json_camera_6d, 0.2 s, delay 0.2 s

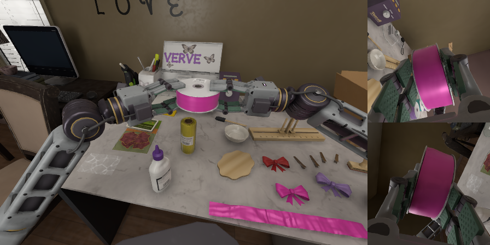R 88 -75 431, -99 -10 13, 0 80 60, 46. L -24 -80 437, 83 -33 46, 1 -80 -59, 47. Camera 512, 0 -80 -60
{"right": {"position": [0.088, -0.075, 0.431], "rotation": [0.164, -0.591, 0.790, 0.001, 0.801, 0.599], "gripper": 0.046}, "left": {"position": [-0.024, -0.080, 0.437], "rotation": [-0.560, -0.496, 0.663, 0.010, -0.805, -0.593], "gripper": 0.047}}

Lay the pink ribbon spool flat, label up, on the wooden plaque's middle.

{"right": {"position": [0.088, -0.075, 0.431], "rotation": [0.163, -0.593, 0.788, 0.002, 0.799, 0.601], "gripper": 0.029}, "left": {"position": [-0.024, -0.080, 0.437], "rotation": [-0.562, -0.496, 0.662, 0.011, -0.805, -0.593], "gripper": 0.078}}
